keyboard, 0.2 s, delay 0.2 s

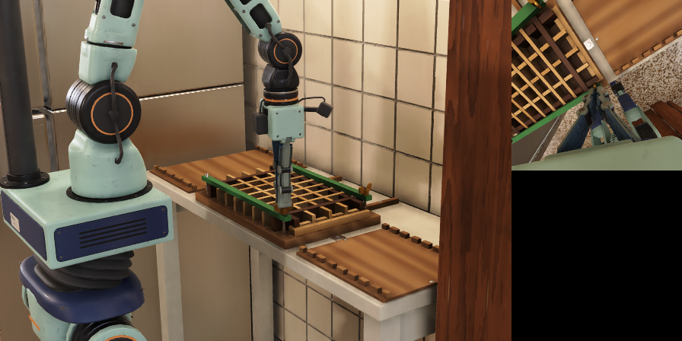R 39 500 1465, 1 100 0, 24 0 -97, 3. Base. Camera 590, -1 29 96, 100 3 0

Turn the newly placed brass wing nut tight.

> e23 x3
